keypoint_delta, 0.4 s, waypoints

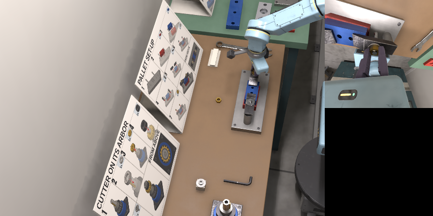R 237 1507 1260, 0 100 0, -23 0 97, 18. Base. Camera 1617, -6 81 59, 100 7 0

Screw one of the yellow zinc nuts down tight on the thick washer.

R500500500504500486495500514 B500500500
